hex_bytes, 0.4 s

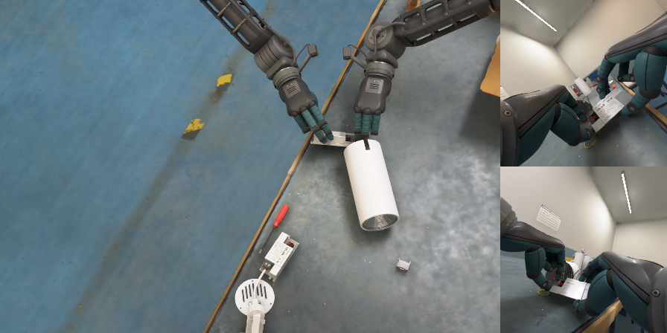R 66 1319 820, 48 63 -61, -1 -69 -72, 34, tips 15 22 124, 24 71 125, 7 71 125, -10 43 56. L 142 1321 803, -12 81 -58, 24 59 77, 6, tips 15 -31 124, 16 -61 125, 7 -44 74, -10 -40 66. Base. Camera 1352, -7 87 49, 100 8 0

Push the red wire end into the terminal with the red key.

800800800800800800CD38008008008008008008008008008008008007ED81380780D82B956F5F800800800800800800800800800800800800800800800
